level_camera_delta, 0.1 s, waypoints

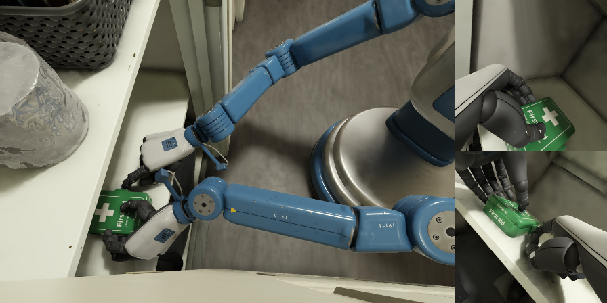R -240 762 258, -43 89 -16, -83 -46 -31, 0, tips 46 111 134, 36 156 173, 8 57 91, -14 54 84, -31 53 77. L -290 682 111, -77 55 33, 37 -4 93, 53, tips 25 -32 176, 29 -103 177, 6 -109 178, -18 -105 173, -39 -104 155. Camera 745, -1 91 41, 100 1 0

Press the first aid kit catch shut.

R499502485500493500500t500500500i505501500m500500500r500500500l500499501 L499501511501503500501t497503500i500499501m500504499r500501500l500500500
